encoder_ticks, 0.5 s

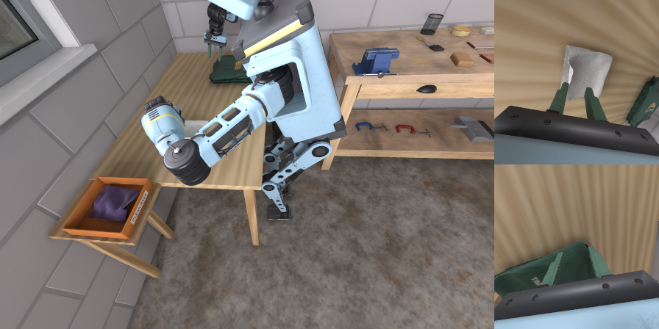R joints 141 76 -108 134 -93 82 -33, 408 -327 991, 25 1 -97, 97 1 25, 44. L joints 97 53 -80 112 -89 64 55, 476 157 888, 6 -47 -88, 0 -88 47, 32. Torso joints 415. Base. Camera 49 820 1481, 14 -62 -77, -99 -12 -8
3654,2917,818,3572,985,2984,1673,44,3151,2649,1141,3317,1033,2777,2679,32,415,0,0,2048

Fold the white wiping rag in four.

3652,2916,817,3572,984,2982,1674,45,3257,2475,1074,3299,947,2938,2873,36,415,0,0,2048
